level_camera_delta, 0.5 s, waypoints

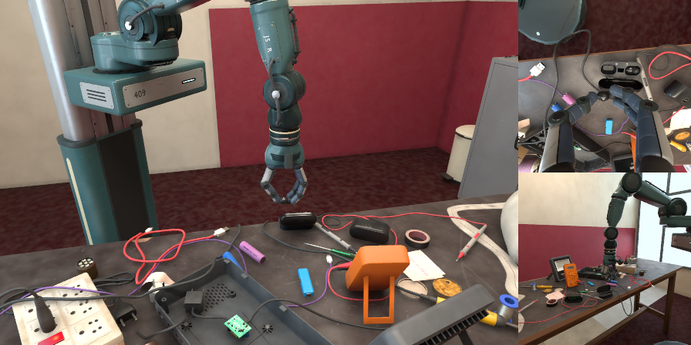R 45 387 667, 0 100 -1, 99 0 14, 17, tips 0 -16 122, 10 13 122, -10 18 124. Camera 477, -1 44 90, 100 2 0

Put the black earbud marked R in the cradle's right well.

R505509525500500500485t500503499i500499500m500496499
